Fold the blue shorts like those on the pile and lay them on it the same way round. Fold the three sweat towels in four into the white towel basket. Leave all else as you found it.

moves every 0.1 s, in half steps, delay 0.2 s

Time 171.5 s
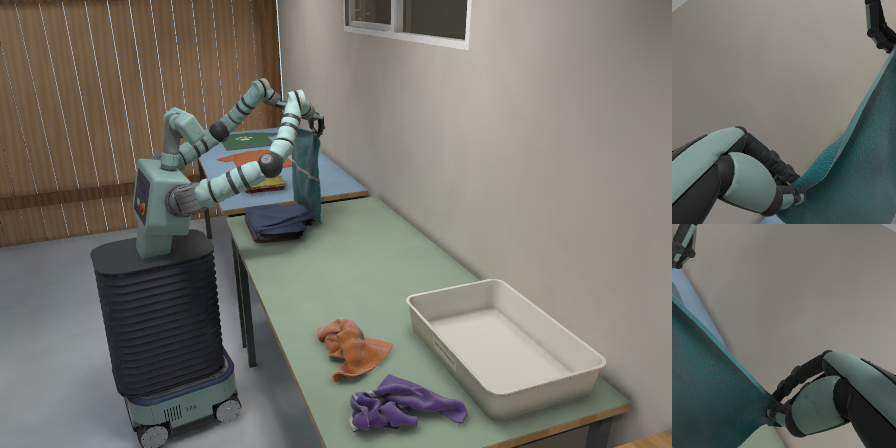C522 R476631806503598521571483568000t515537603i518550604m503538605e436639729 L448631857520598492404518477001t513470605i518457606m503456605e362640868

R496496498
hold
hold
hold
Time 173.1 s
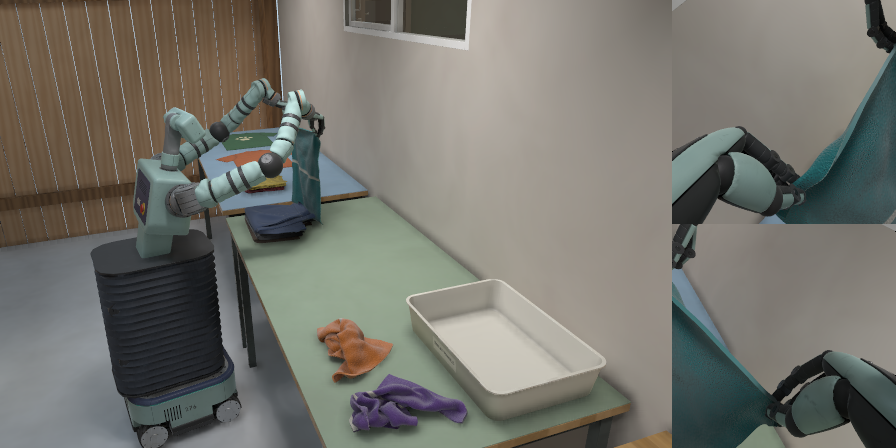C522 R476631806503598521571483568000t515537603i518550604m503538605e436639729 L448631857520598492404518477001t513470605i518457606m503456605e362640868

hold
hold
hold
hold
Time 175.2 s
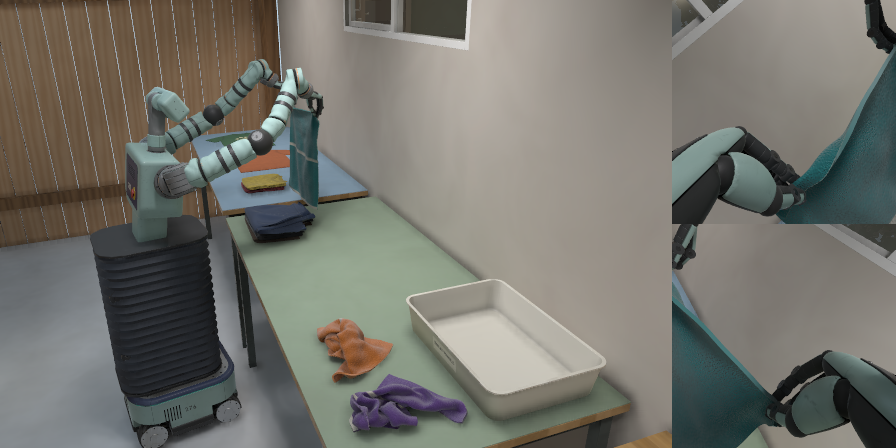C522 R476610806504598522571482568000t515537603i518550604m503538605e428619733 L448610856521598492404518477001t513470605i518457606m503456605e360620859

hold
R500494500500500500500
Re499498508 L494492498500500500500e505498493
L491492496
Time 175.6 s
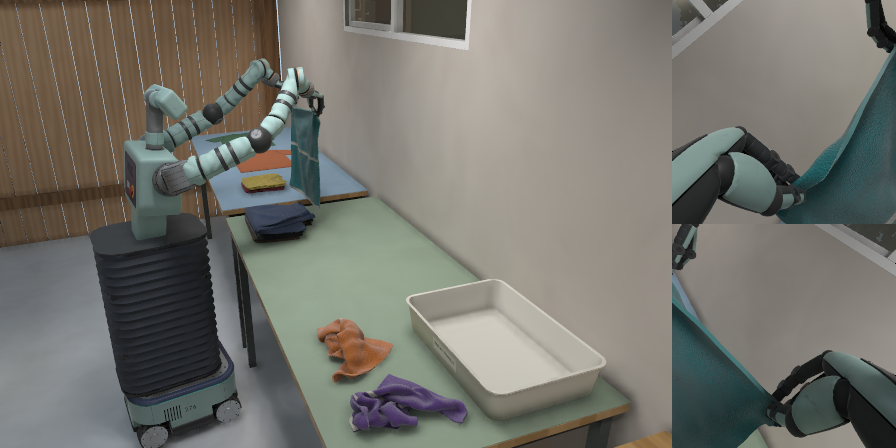C522 R477610807503598521571483568000t515537603i518550604m503538605e427618733 L449610857520598492404518477001t513470605i518457606m503456605e360618857

hold
hold
hold
hold
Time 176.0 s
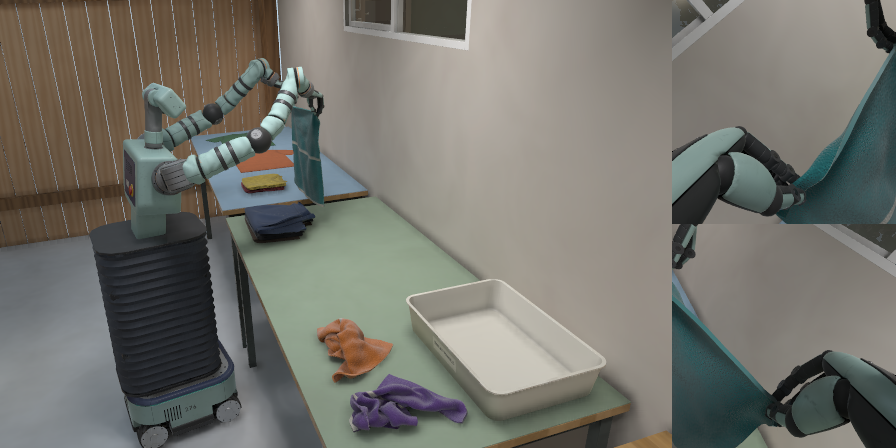C522 R476610806504598521571482568000t515537603i518550604m503538605e427618734 L448610857520598492404518477001t513470605i518457606m503456605e360618857

hold
B500498500
B500492499
B499484498
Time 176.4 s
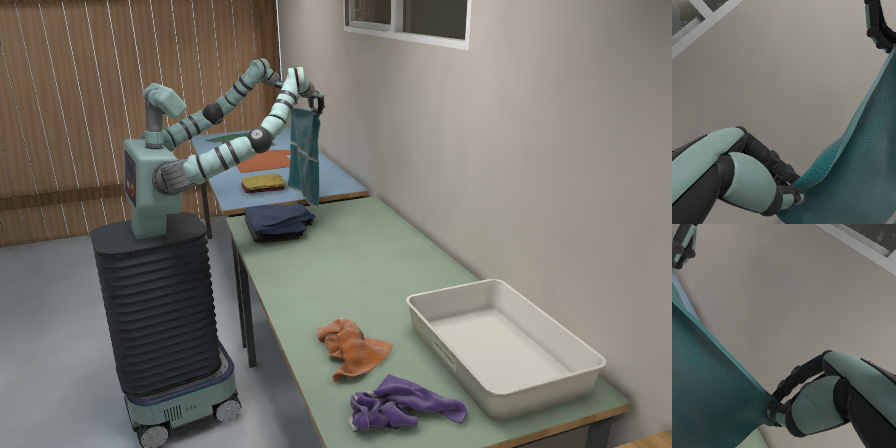C522 R477610807503598521571483568000t515537603i518550604m503538605e427618734 L448610857520598492404518477001t513470605i518457606m503456605e360618857

B498477498
B498470497
B498463496
B497457495
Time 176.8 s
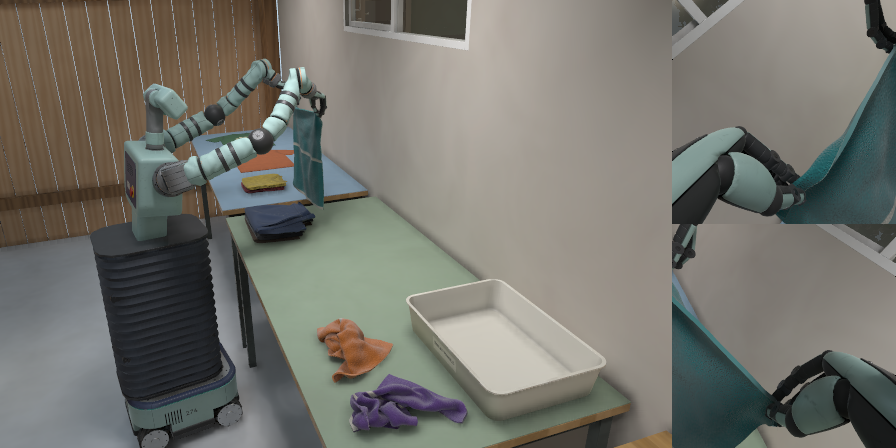C522 R480610799504598521572483568000t515537603i518550604m503538605e429618727 L452610850520598491404518477001t513470605i518457606m503456605e363618851

B497452495
B497447495
B496442494
B496438493
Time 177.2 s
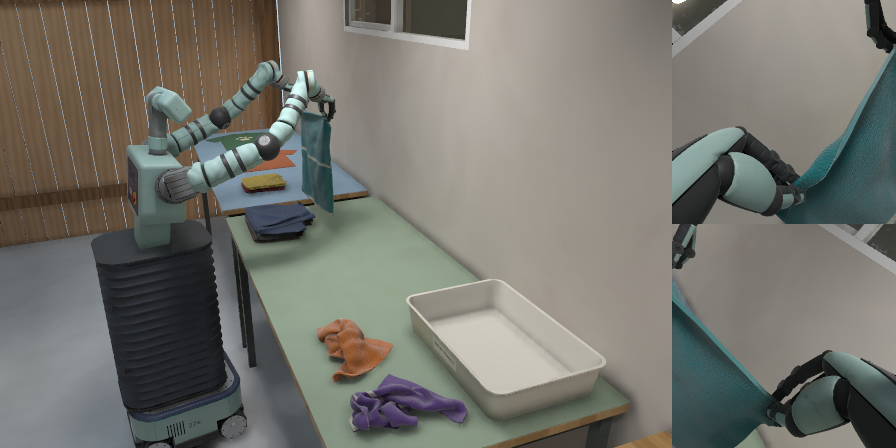C522 R489610778504598521573483567000t515537603i518550604m503538605e437618709 L462610829520598491404518479001t513470605i518457606m503456605e373618834

B496435493
B495433493
B495431492
B495431492
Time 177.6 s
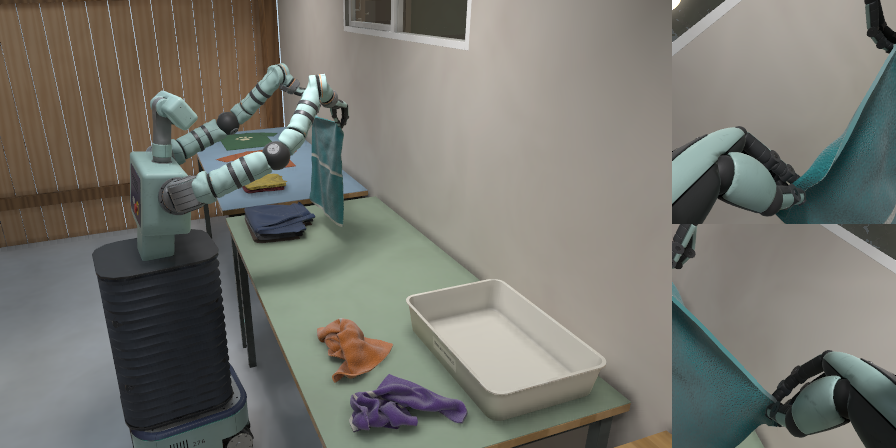C522 R502610749504598521574483565000t515537603i518550604m503538605e448618681 L476610800520598491403518481001t513470605i518457606m503456605e386618808

B495431493
B496431493
B496433493
B496435493
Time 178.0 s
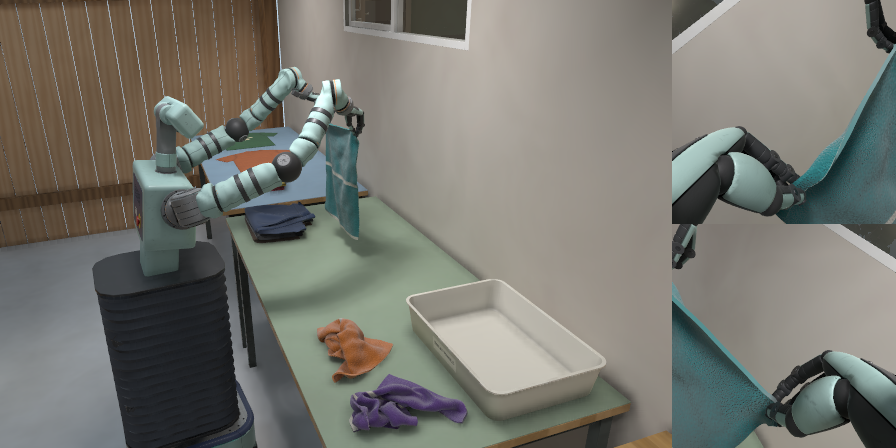C522 R514610716505598521575482563000t515537603i518550604m503538605e459618650 L489610768520598491403518483001t513470605i518457606m503456605e400618778

B496438493
B496442494
B496447494
B497452495
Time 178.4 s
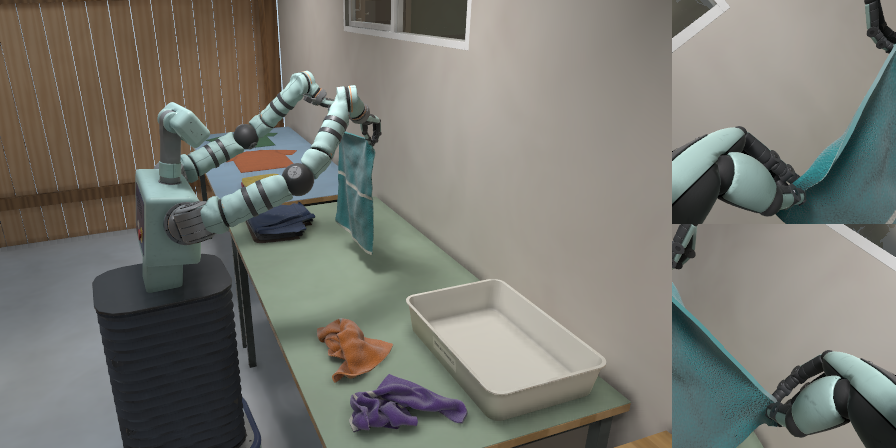C522 R526610685505598521577482562000t515537603i518550604m503538605e469618620 L502610737519598490403518485001t513470605i518457606m503456605e413618749

B497458496
B498464496
B498470496
B498476497
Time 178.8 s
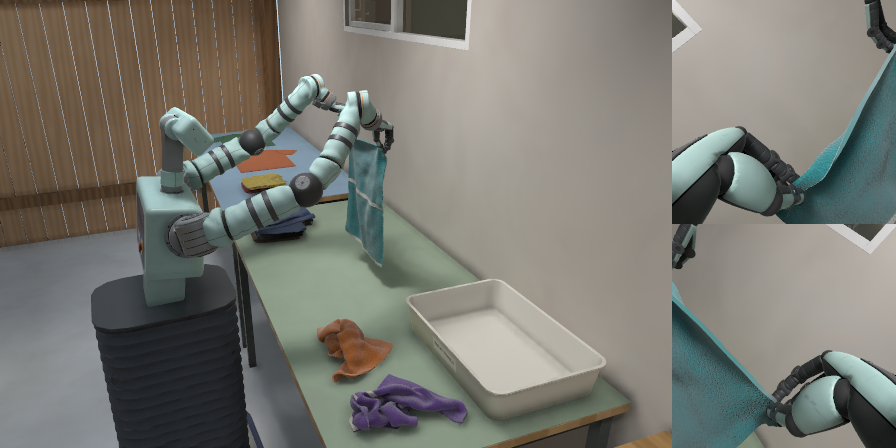C522 R533610663506598521578482560000t515537603i518550604m503538605e476618598 L511610716519598490403518487001t513470605i518457606m503456605e422618728

B499484499
B500492500
hold
hold
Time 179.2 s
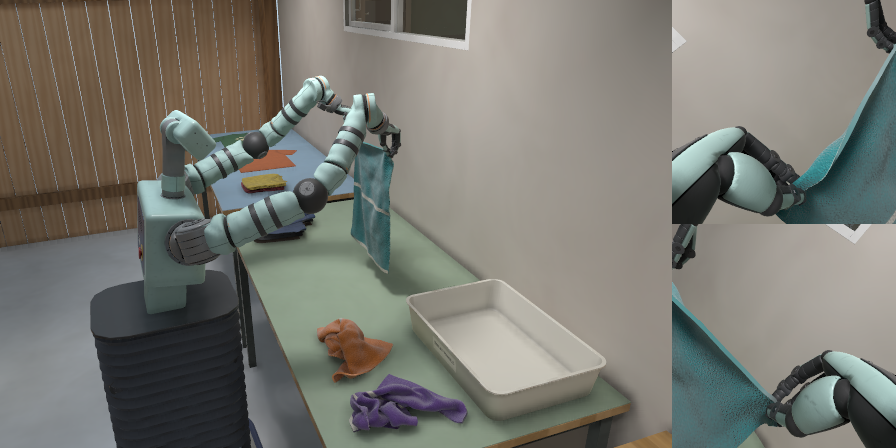C522 R537610652506598521578482560000t515537603i518550604m503538605e479618587 L514610705519598490402518487001t513470605i518457606m503456605e426618717

hold
hold
L497496492500500500500
hold
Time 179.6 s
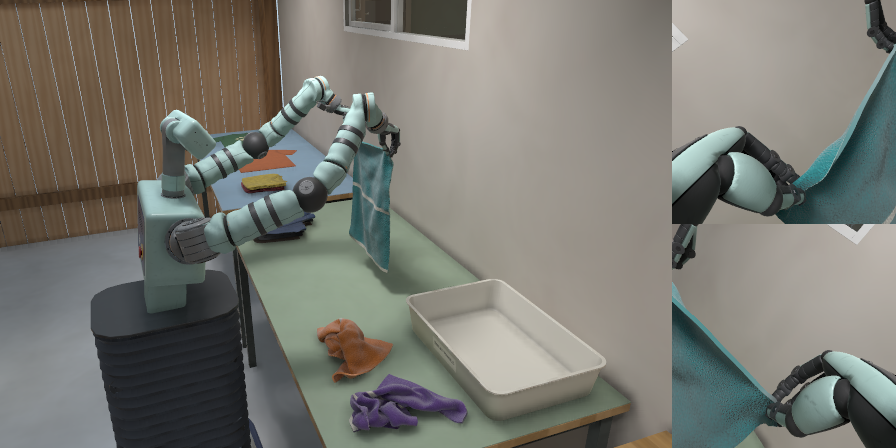C522 R536610654506598521578483560000t515537603i518550604m503538605e479618586 L514610707519598489402518487001t513470605i518457606m503456605e426618716

hold
hold
hold
hold
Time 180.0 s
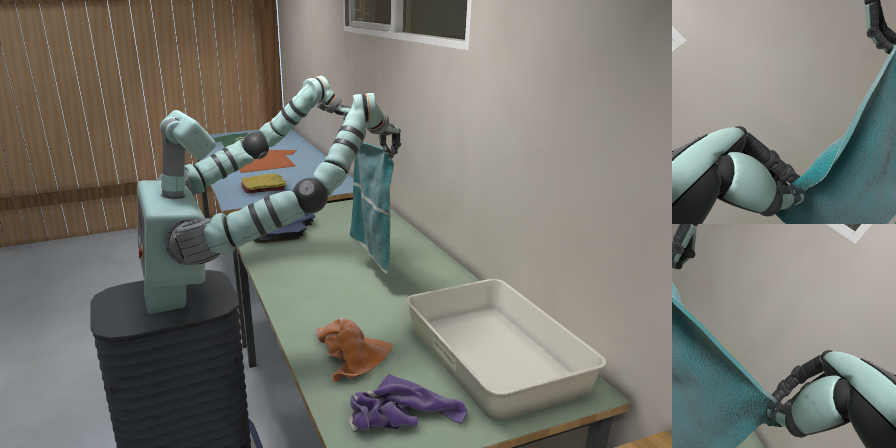C522 R537610653506598521578482560000t515537603i518550604m503538605e479618586 L514610706519598490402518487001t513470605i518457606m503456605e426618716

hold
hold
hold
hold
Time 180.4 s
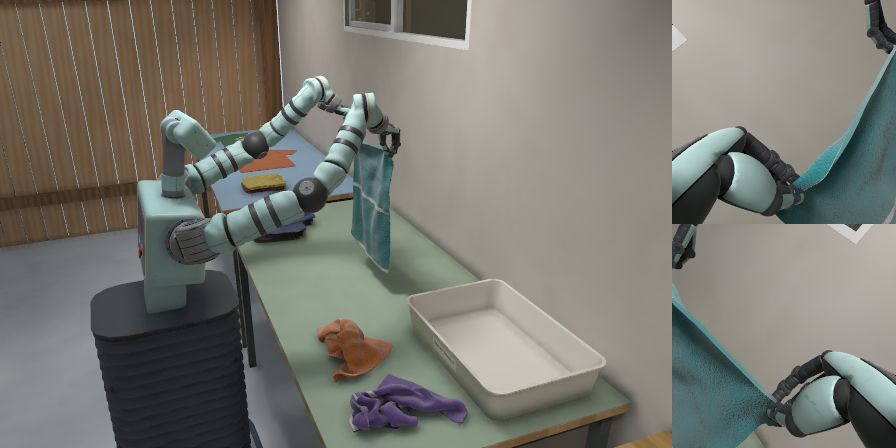C522 R537610653506598521578483560000t515537603i518550604m503538605e479618586 L514610706519598489402518487001t513470605i518457606m503456605e426618716

hold
hold
hold
hold
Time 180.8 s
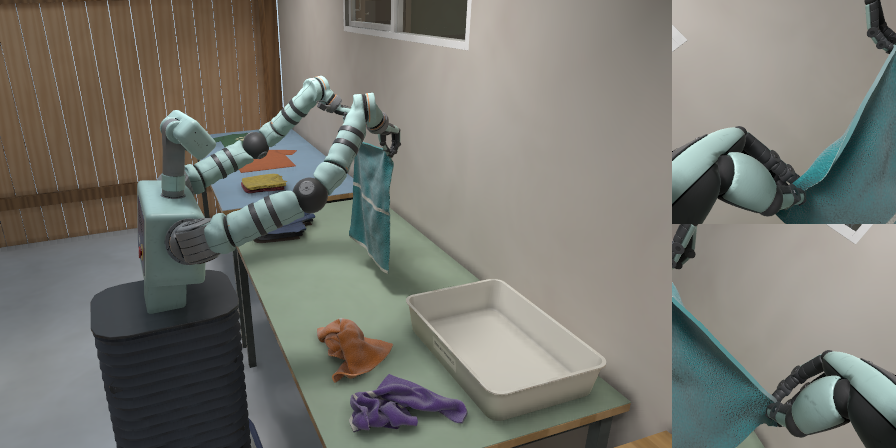C522 R537610653506598521578482560000t515537603i518550604m503538605e479618586 L514610706519598489402518487001t513470605i518457606m503456605e426618716

hold
hold
hold
hold
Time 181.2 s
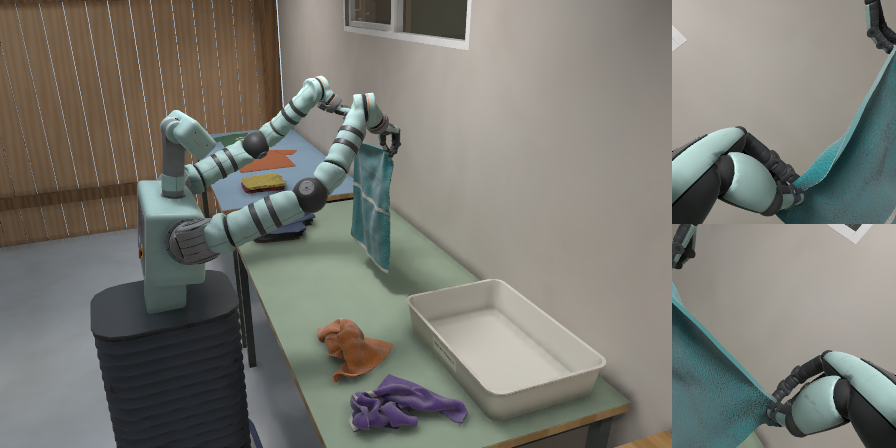C522 R537610653506598521578482560000t515537603i518550604m503538605e479618586 L514610706519598489402518487001t513470605i518457606m503456605e426618716

hold
R496510498 L497510501
R496524498 L497524501
R497532501 L499532502
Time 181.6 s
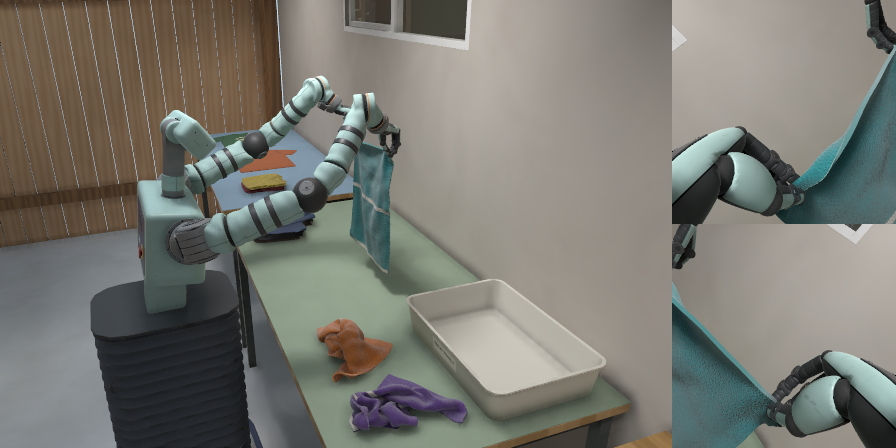C522 R537610653506598521578482560000t515537603i518550604m503538605e479618586 L514610706519598489402518487001t513470605i518457606m503456605e426618716

R497534501 L499534502
R496536500 L497536501
R494538500 L496538500498502499500
R493540497500502500500 L494540500
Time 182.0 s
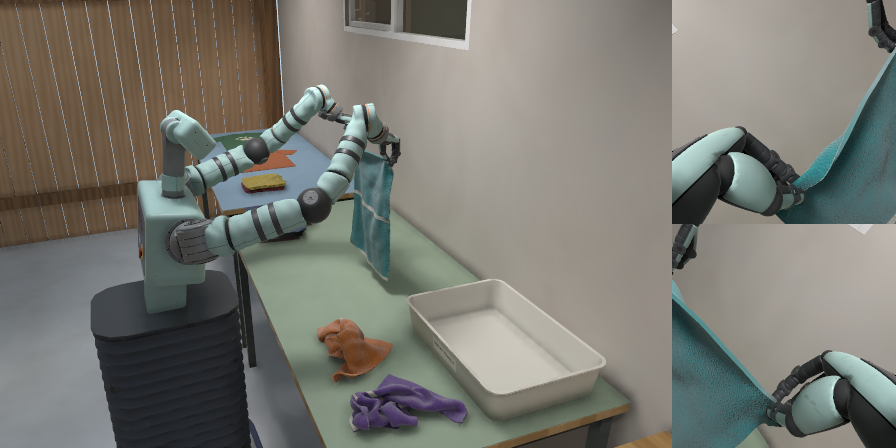C522 R537618654506598521578482560000t515537603i518550604m503538605e482624583 L515618707519598490402518487001t513470605i518457606m503456605e426624720

R489540495 L491540496499500502500
R478540491498500504500 L480540492498500504500i496524487
R467540486500500506500 L466540488498500506500
R458540485500500506500 L458540485498500506500
